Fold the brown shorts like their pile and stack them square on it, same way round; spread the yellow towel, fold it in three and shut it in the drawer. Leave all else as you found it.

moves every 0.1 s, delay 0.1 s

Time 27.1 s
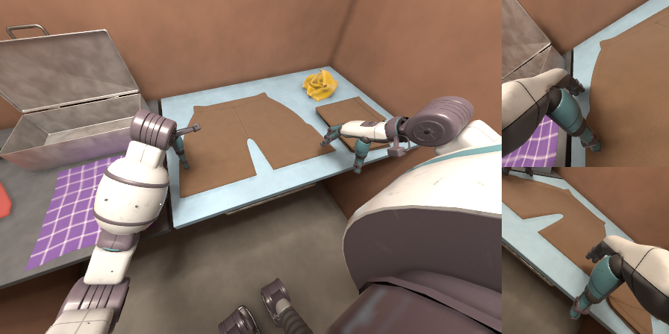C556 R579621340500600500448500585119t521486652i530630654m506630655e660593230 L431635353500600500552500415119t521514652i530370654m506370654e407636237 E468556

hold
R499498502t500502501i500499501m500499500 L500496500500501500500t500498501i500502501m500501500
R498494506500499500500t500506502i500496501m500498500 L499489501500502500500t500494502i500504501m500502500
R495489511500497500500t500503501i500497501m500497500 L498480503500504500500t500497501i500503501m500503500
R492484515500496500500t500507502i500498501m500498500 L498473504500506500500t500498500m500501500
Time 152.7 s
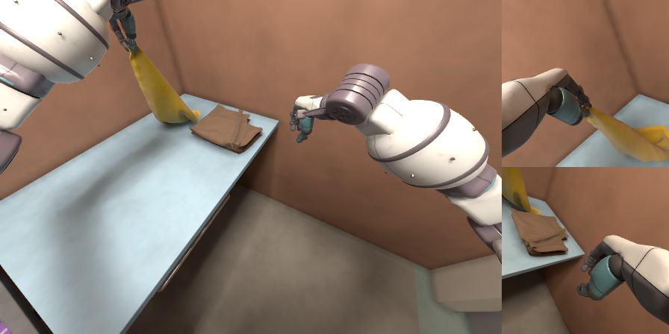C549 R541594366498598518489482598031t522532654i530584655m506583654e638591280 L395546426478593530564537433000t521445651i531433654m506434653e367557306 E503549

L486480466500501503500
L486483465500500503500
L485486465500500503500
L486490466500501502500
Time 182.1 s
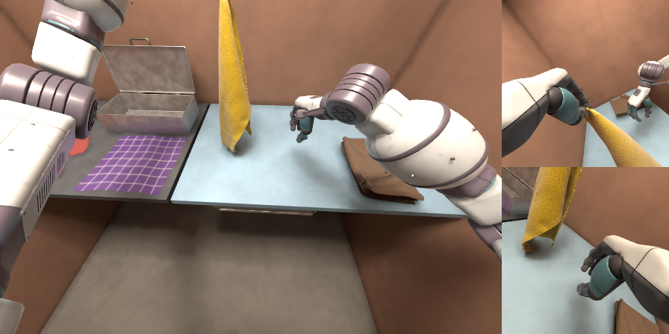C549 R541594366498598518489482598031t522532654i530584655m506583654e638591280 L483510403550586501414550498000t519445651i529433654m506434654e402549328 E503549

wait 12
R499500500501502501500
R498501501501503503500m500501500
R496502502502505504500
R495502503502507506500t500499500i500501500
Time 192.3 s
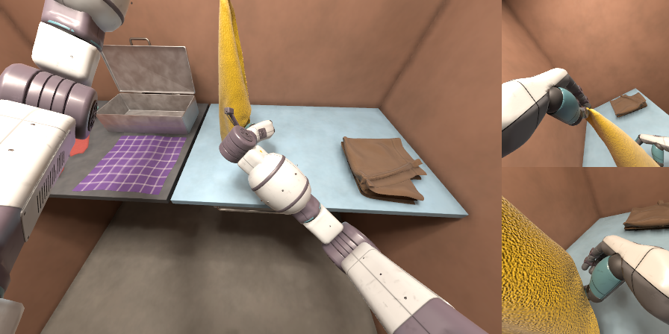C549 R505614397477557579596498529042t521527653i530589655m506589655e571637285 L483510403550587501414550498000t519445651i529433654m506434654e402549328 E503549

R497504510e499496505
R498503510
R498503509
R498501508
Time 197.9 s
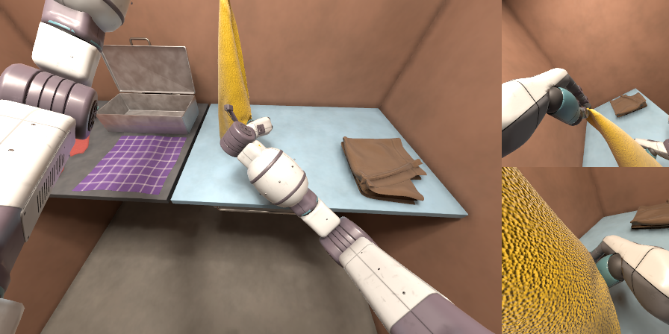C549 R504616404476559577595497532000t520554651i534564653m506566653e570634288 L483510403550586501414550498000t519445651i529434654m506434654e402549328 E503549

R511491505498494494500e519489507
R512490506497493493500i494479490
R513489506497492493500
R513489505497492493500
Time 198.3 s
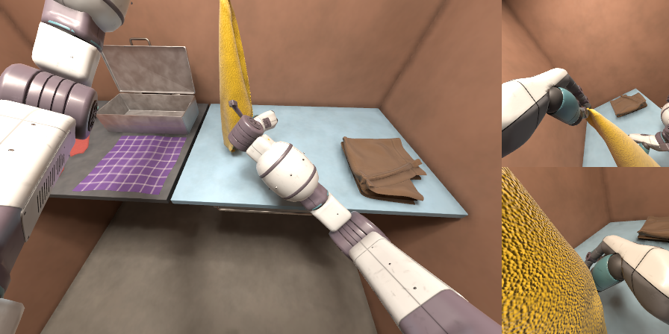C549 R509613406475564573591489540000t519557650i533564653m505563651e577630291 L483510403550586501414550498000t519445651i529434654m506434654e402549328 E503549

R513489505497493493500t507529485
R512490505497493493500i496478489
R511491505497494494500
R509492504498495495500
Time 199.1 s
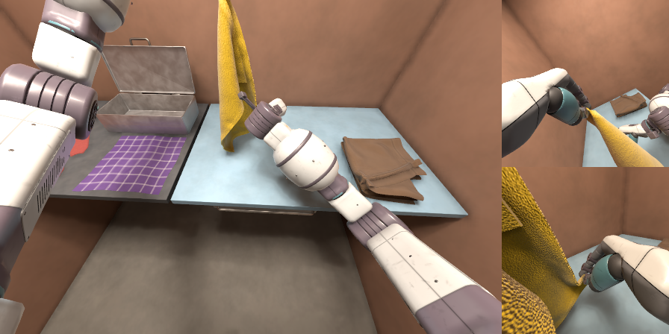C549 R516607409475573564581479555000t518557650i531565654m506564652e588623294 L483510403550586501414550498000t519445651i529434654m506434654e402549329 E503549

hold
hold
Rm500490496
hold
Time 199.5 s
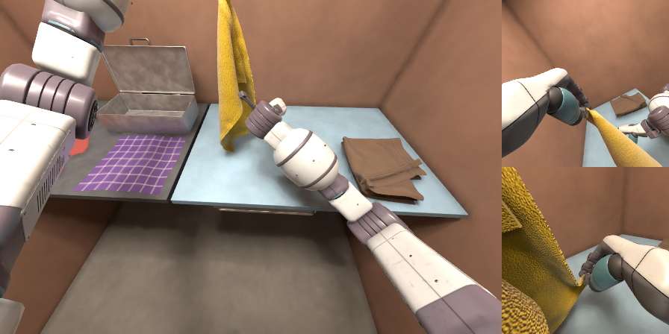C549 R516606409475573564581479555000t518557650i531565654m506565652e589623294 L483510403550586501414550498000t519445651i529434654m506434654e402549328 E503549

hold
hold
hold
hold
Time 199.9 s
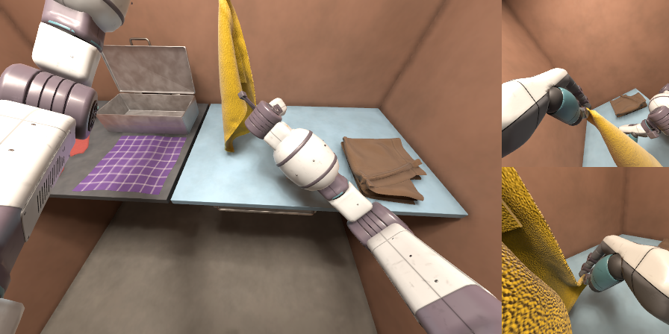C549 R516606409475573564581479555000t517557650i531565654m505564653e589623294 L483510403550586501414550498000t519445651i529434654m506434654e402549328 E503549

hold
hold
hold
hold
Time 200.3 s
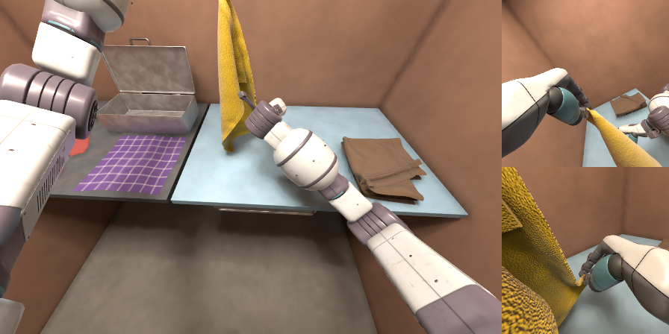C549 R516607409475573564581479555000t517557650i531565654m505564653e589623294 L483510403550586501414550498000t519445651i529434654m506434654e402549328 E503549

hold
hold
hold
hold
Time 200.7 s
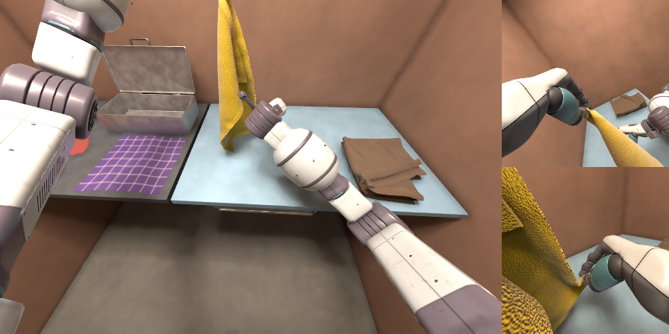C549 R516607409475573564581479555000t517557650i531565654m505564653e589623294 L483510403550586501414550498000t519445651i529434654m506434654e402549328 E503549

hold
hold
hold
hold
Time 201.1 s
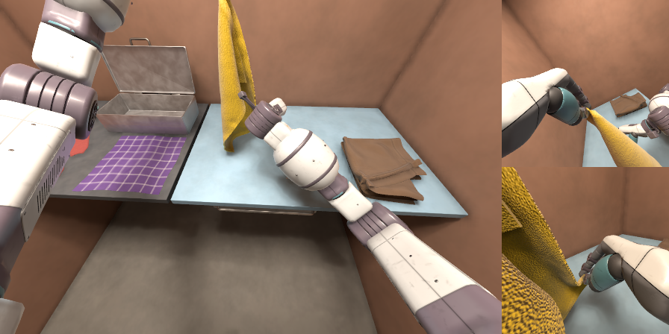C549 R516607409475573564581479555000t517557650i531565654m505564653e589623294 L483510403550586501414550498000t519445651i529434654m506434654e402549328 E503549

hold
hold
hold
hold
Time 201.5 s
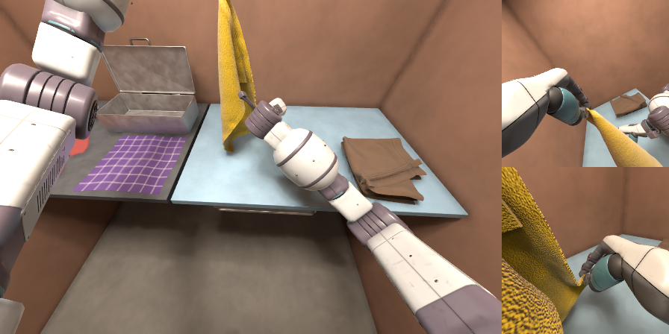C549 R516606409475573564581479555000t517557650i531565654m505564653e589623294 L483510403550586501414550498000t519445651i529434654m506434654e402549328 E503549

hold
hold
hold
hold
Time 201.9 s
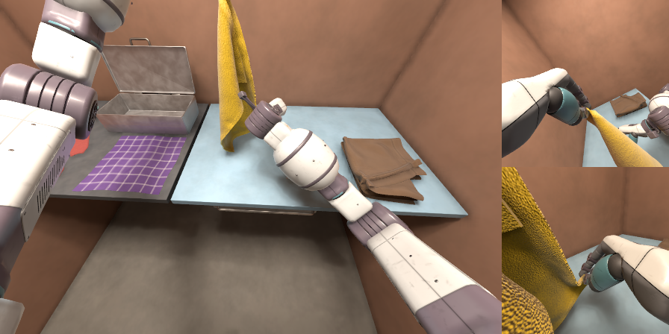C549 R516606409475573564581479555000t517557650i531565654m505564653e589623294 L483510403550586501414550498000t519445651i529434654m506434654e402549328 E503549

hold
hold
hold
hold
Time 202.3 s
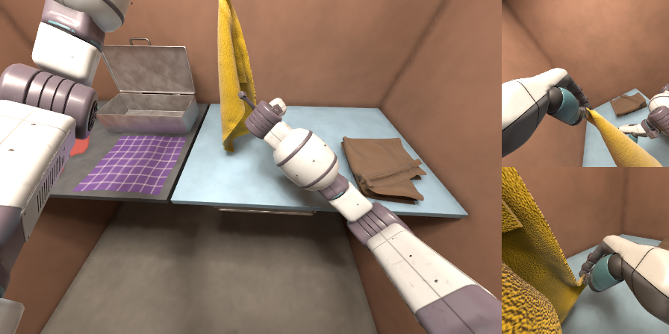C549 R516606409475573564581479555000t517557650i531565654m505564653e589623294 L483510403550586501414550498000t519445651i529433654m506434654e402549328 E503549

hold
hold
hold
hold
hold
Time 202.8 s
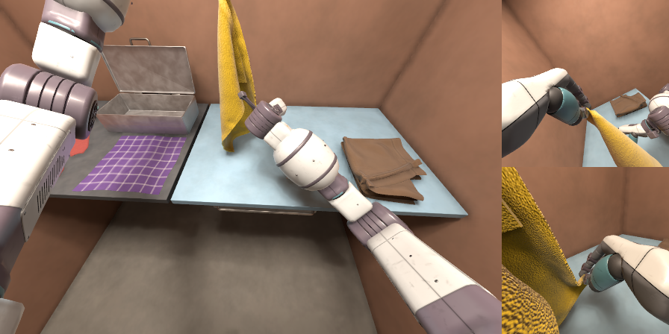C549 R516606409475573564581479555000t517557650i531565654m505564653e589623294 L483510403550586501414550498000t519445651i529433654m506434654e402549328 E503549

hold
hold
hold
hold
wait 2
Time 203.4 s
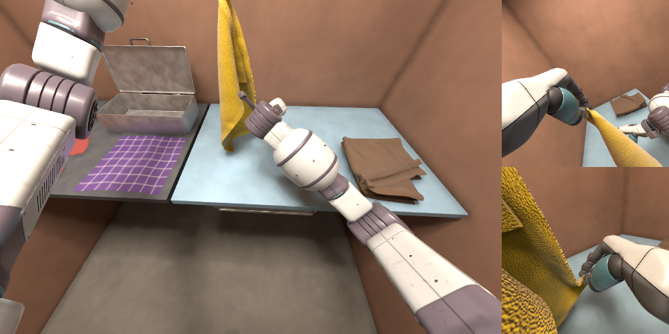C549 R516606409475573564581479555000t517557650i531565654m505564653e589623294 L483510403550586501414550498000t519445651i529433654m506434654e402549328 E503549

hold
hold
hold
hold
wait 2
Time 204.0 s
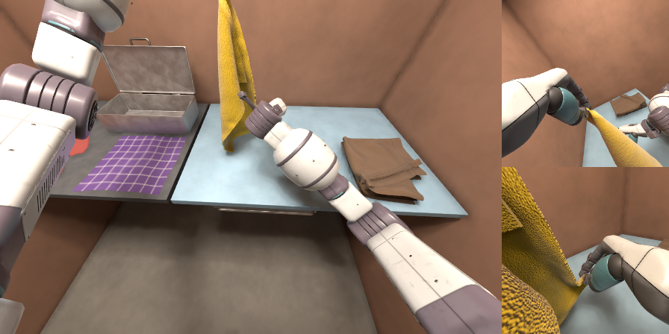C549 R516606409475573564581479555000t517557650i531565654m505564653e589623294 L483510403550586501414550498000t519445651i529434654m506434654e402549328 E503549

hold
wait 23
R501498502500498499500 L499501498501500501500
R501497504499496498500e508493504 L499502496
R501494507499494496500 L498503494501500501500
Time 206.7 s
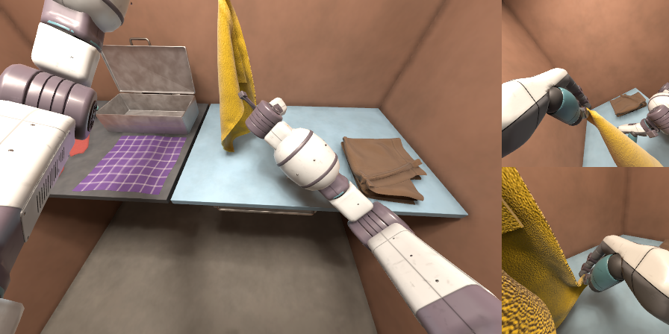C549 R517606410475573564580479556000t517557650i531565654m505564653e589622294 L483510403550587502413550498000t518445651i529434654m506434654e402549328 E503549

R500493509499492494500 L497505492501500501500
R501490511499491492500 L496506490501500501500
R501489512498489492500 L495507489501500501500
R502488513498488492500 L495507488502499501500
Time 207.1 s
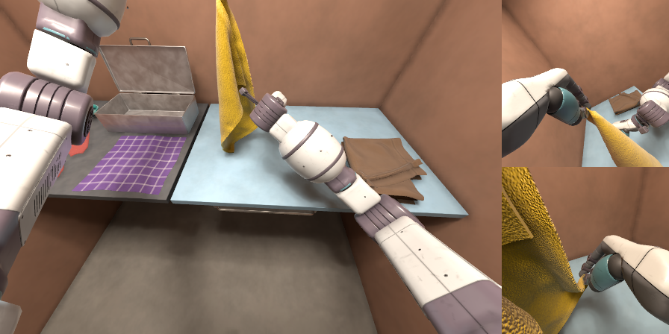C549 R517603414475576559571473565000t517558650i531565654m505564653e593617297 L481512399548587503412548498000t518445651i529434654m506434654e399552327 E503549

R501487513498488491500 L496507487502499502500
R501488513498489491500e513478510 L495508487
R501488513499489492500 L495508487501500502500
R501487512499488492500 L495509487502500502500e485508491
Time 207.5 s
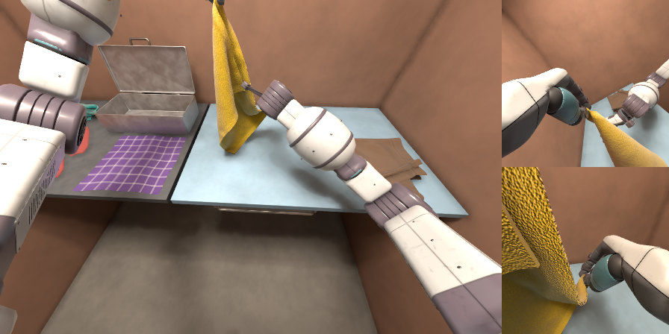C549 R517598420476582552553466578000t517558650i531565654m505564653e599607302 L479516394546589506411546499000t518445651i529434654m506434654e393557323 E503549

R501487512498488492500 L496509486502499502500
R501486512498488491500 L495509485
R500486511498488491500t508529485 L495510485501500501500
R499487511499488492500 L495511485502500502500
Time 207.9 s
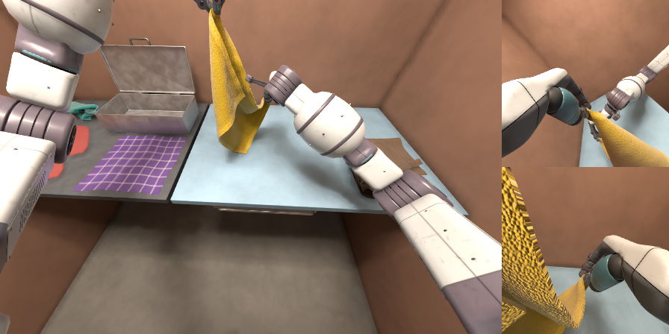C549 R518593424478586547537463585000t518558650i531565654m505564653e601600305 L477519388544589509410545498000t518445651i529434654m506434654e388559321 E503549

R499487512499489492500 L496510485503499502500
R497486512499489492500 L496510483503499502500
R494484512499489491500i498476488 L496511482502499502500
R491485511499488491500e499475511 L495512481502499502500
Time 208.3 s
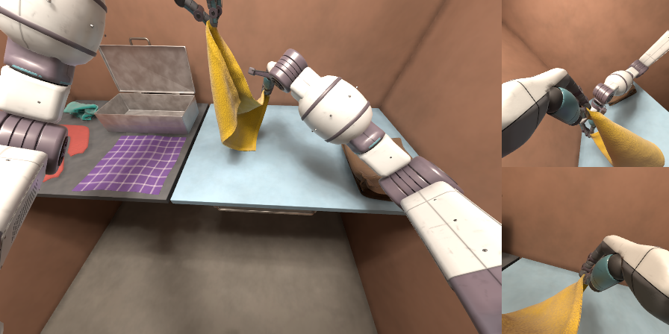C549 R517587429481589541518462591000t517558650i531565654m505564653e602592309 L475524382541590513409542499000t518445651i529434654m506434654e382564316 E503549

R489484512500488491500 L495514481503499502500
R488484512500489492500 L495513481503499502500
R486485512499489492500 L496514481503499502500
R485483512500488492500 L496513480503499502500
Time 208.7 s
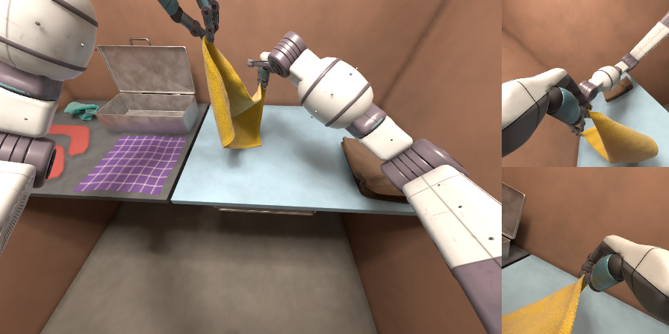C549 R512582434487592538498461592000t517558650i531565654m505564653e601583314 L473530374538591518408539499000t518445651i529434654m506434654e375569311 E503549

R484483511500488491500 L496513480502499502500
R483484510499489491500 L495514481502499502500e483506483
R482484510499489491500 L495514481503499502500
R482484510500489492500 L496514482503499502500
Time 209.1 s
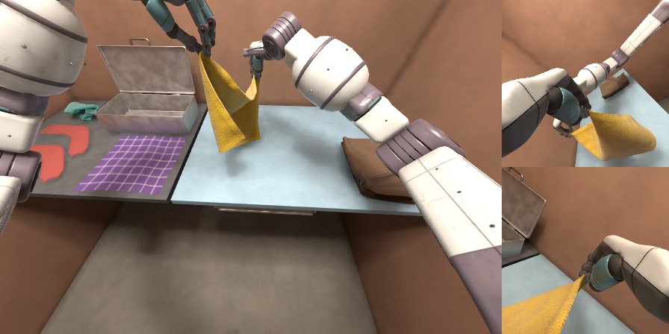C549 R506575439493593535478464591000t517558650i531565654m505564653e595573320 L471536366535591522407537499000t518445651i529433654m506434654e369572304 E503549

R482486508500488492500 L497513483502499502500
R484485508500488492500 L497512484502499502500
R485485507500488491500 L497511485503499502500
R485486506501489492500 L497512485503500502500
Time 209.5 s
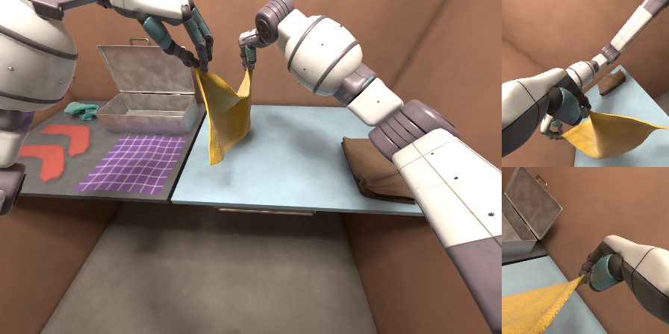C549 R498568442499594534456469584000t517558650i531565654m505564653e586562325 L470542359532591527406534498000t518445651i529433654m506434654e361575296 E503549

R484486505503488492500 L496511486503500502500
R484487506503488493500e488483506 L497512487502499502500
R483486506503488493500 L498511487502499502500
R484487505502488492500 L497511487503499503500
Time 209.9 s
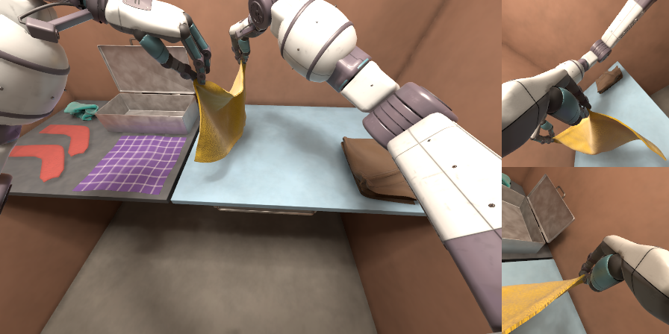C549 R492563445503593537441472576000t517558650i531565654m505564653e582557327 L468546354530591531405531499000t518445651i529433654m506434654e358576292 E503549

R483487504502488492500 L497510488503499503500
R482486504503488493500 L497510488503499502500
R482488503503489493500 L498510489503500502500e489499486
R483489503502490493500 L498509490503500502500
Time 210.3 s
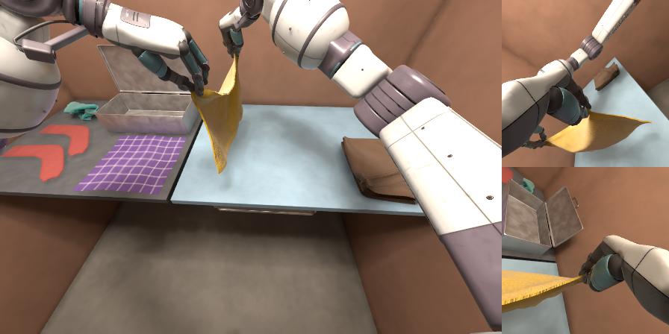C549 R485557447506591541426477563000t517558650i531565654m505564653e574550329 L467550349526590535404528499000t518445651i529433654m506434654e354577286 E503549

R485490502502491494500 L498508492502499502500
R489493502501492496500 L499506493
R493494501501495497500 L499504496501500501500
R497497501
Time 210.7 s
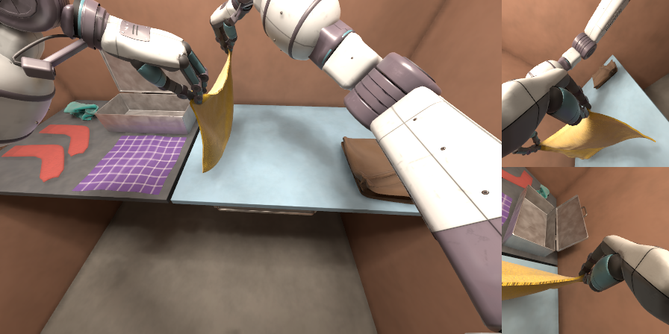C549 R479554448508590544417481553000t517558650i531565654m505564653e567545331 L466553346524590538404526498000t518445651i529433654m506434654e351576282 E503549

R499500500500499499500
hold
hold
hold
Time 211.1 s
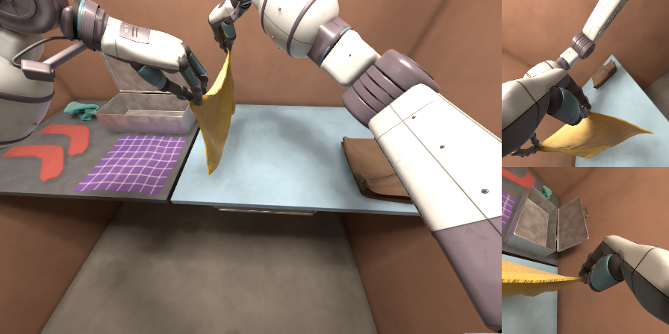C549 R479553448509589544416482552000t517558650i531565654m505564653e566544331 L466554346523589538403526499000t518445651i529433654m506434654e350577281 E503549

hold
hold
hold
hold
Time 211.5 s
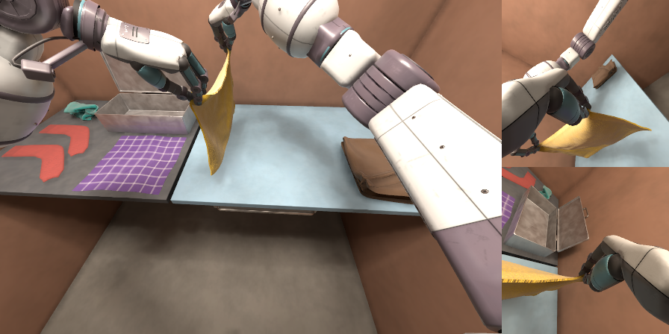C549 R479553448509589544416482552000t517558650i531565654m505564653e566544331 L466554346523589538403526499000t518445651i529433654m506434654e350577281 E503549

hold
hold
hold
hold
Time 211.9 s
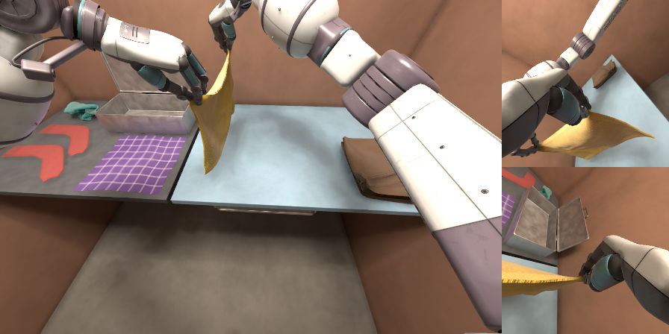C549 R479553448509589544416482552000t517558650i531565654m505564653e566544331 L466554346523589538403526499000t518445651i529433654m506434654e350577281 E503549

hold
hold
hold
hold
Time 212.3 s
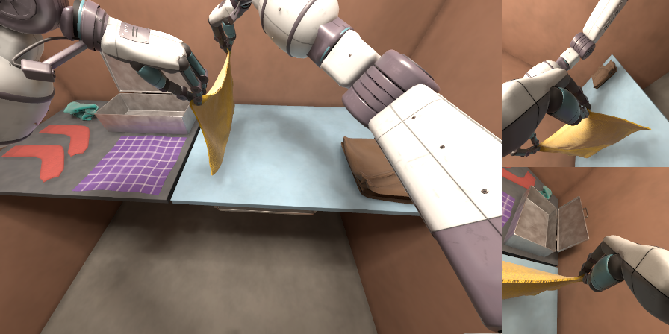C549 R479553448509589544416482552000t517558650i531565654m505564653e566544331 L466554346523589538403526499000t518445651i529433654m506434654e350577281 E503549

hold
hold
hold
hold
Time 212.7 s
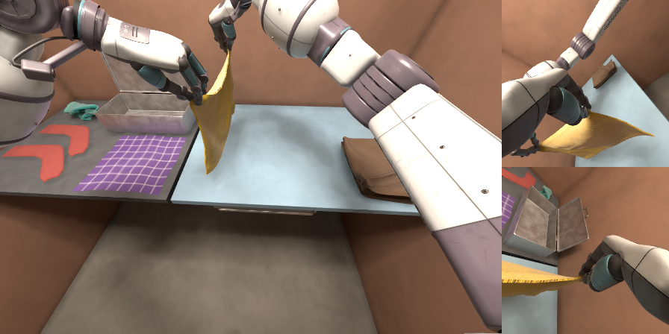C549 R479553448509589544416482552000t517558650i531565654m505564653e566544331 L466554346523589538403526499000t518445651i529433654m506434654e350577281 E503549

hold
hold
hold
hold
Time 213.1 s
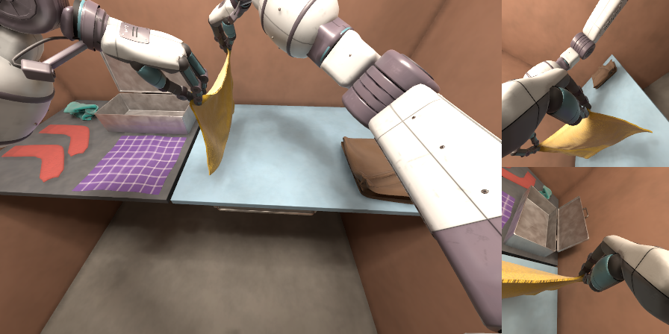C549 R479553448509589544416482552000t517558650i531565654m505564653e566544331 L466554346523589538403526499000t518445651i529433654m506434654e350577281 E503549

hold
hold
hold
hold
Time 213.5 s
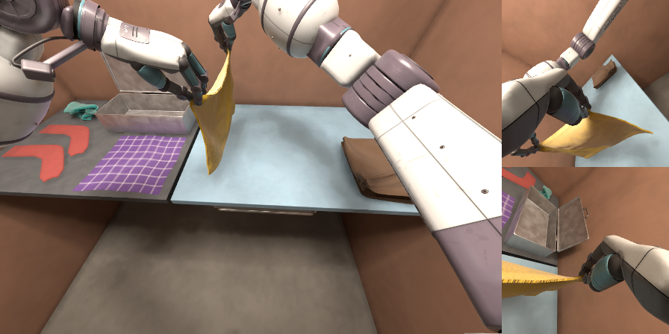C549 R479553448509589544416482552000t517558650i531565654m505564653e566544331 L466554346523589538403526499000t518445651i529433654m506434654e350577281 E503549

hold
hold
hold
hold
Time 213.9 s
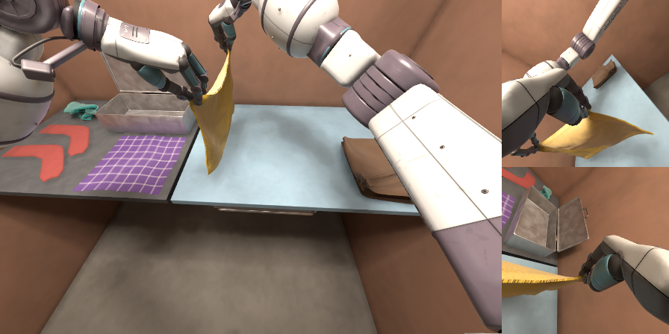C549 R479553448509589544416482552000t517558650i531565654m505564653e566544331 L466554346523589538403526499000t518445651i529433654m506434654e350577281 E503549

hold
hold
hold
hold
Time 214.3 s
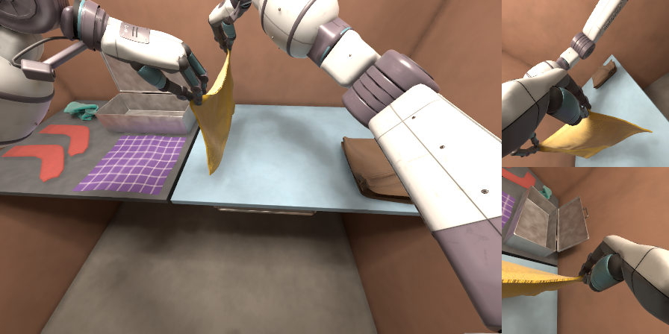C549 R479553448509589544416482552000t517558650i531565654m505564653e566544331 L466554346523589538403526499000t518445651i529433654m506434654e350577281 E503549

hold
hold
hold
R500504501 L500504499
R500510501 L501509498500500501500
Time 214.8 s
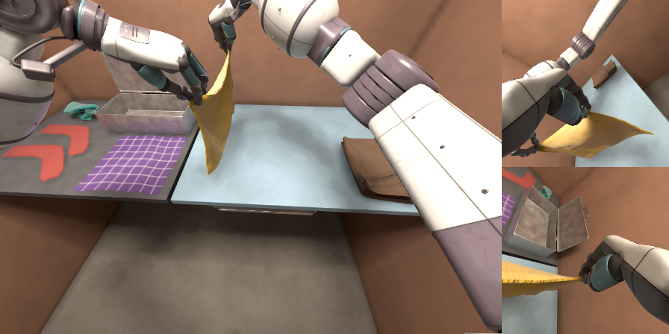C549 R479553448509589544416482552000t517558650i531565654m505564653e566544331 L466554346523589538403526499000t518445651i529433654m506434654e350577281 E503549

R500516502500499501500 L501516498
R500520502501499501500 L503520498500500501500
R501523503501499501500 L505523497500500502500
R501525502501499501500 L507524496
